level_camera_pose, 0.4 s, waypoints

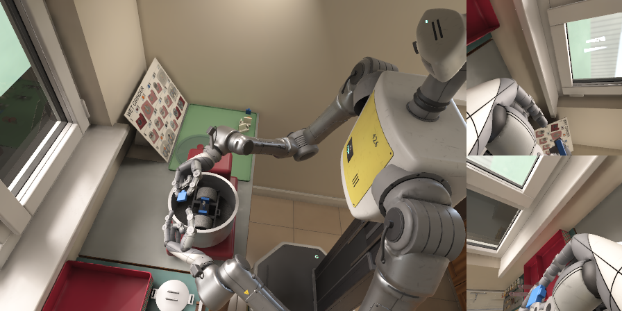R -87 774 510, -10 1 -100, -87 49 9, 12, tips 15 30 134, 17 69 136, 7 49 68, -11 46 60. L -91 789 444, -6 -29 95, 86 -50 -10, 25, tips 14 -22 134, 17 -79 135, 7 -47 80, -11 -44 71. Base. Camera 1101, 6 76 65, 100 -8 0
R478694378490501400413549509012t500500500i500500500m500500500r500500500 L477697361494471595586450490025t500500500i500500500m500500500r500500500 B500500500

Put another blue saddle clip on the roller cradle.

R477695376489501401414549510000t502518495i502483495r500499501 L477697363494471595586450490025t500501501
